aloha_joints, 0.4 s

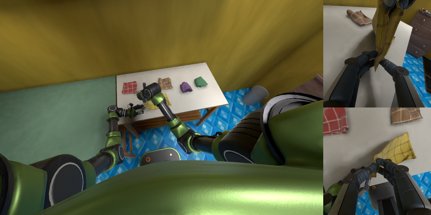R joints -27 9 107 19 -79 119, 546 15 148, 36 -11 -93, -14 -99 7, 0, tips 0 -8 146, 12 6 148, -12 5 148. L joints 8 8 68 74 -109 6, 518 55 51, 38 -83 -39, -85 -49 21, 0, tips 0 6 147, 12 -7 148, -12 -7 148. Torso joints 647. Base. Head -11 63. Camera 96 -11 853, 44 -9 -89, -19 -98 0
[0.133, 0.144, 1.186, 1.300, -1.900, 0.112, 0.00, 0.000, 0.006, 0.147, 0.012, -0.007, 0.148, -0.012, -0.007, 0.148, -0.473, 0.153, 1.870, 0.335, -1.378, 2.078, 0.00, 0.000, -0.008, 0.146, 0.012, 0.006, 0.148, -0.012, 0.005, 0.148, 0.647, 0.000, 0.000, 0.000, -0.192, 1.098]

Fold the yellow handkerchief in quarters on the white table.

[0.124, 0.108, 1.256, 1.332, -1.849, 0.212, 0.00, 0.000, -0.009, 0.140, 0.012, 0.005, 0.143, -0.012, 0.006, 0.143, -0.454, 0.194, 1.822, 0.357, -1.404, 2.064, 0.00, 0.000, 0.006, 0.140, 0.012, -0.005, 0.143, -0.012, -0.008, 0.142, 0.647, 0.000, 0.000, 0.000, -0.193, 1.098]
